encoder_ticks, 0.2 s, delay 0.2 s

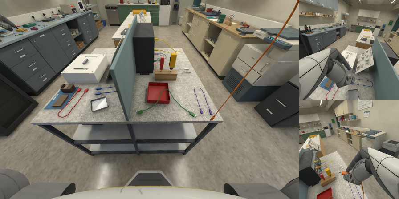R joints 150 103 -102 108 -84 81 -86, 492 -329 1423, 47 47 -74, 71 -71 0, 2, tips 16 35 135, 18 57 135, 7 48 67, -11 47 60. L joints 112 118 -80 107 -75 66 -114, 491 425 1342, 37 -53 -76, -82 -57 0, 12, tips 15 -31 134, 16 -70 135, 7 -47 80, -11 -44 71. Torso joints 713. Base. Head 0 48. Camera 131 3 1410, 67 0 -74, 0 -100 0
3755,3219,890,3278,1089,2973,1066,2,16,35,135,18,57,135,7,48,67,-11,47,60,3318,3390,1142,3266,1197,2800,749,12,15,-31,134,16,-70,135,7,-47,80,-11,-44,71,713,0,0,2048,2049,2593

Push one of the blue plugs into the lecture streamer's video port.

3755,3222,889,3277,1089,2973,1063,0,23,51,130,20,42,130,7,48,67,-11,47,60,3319,3388,1145,3268,1194,2803,753,12,15,-30,134,16,-70,135,7,-47,80,-11,-44,71,713,-5,59,2048,2049,2591
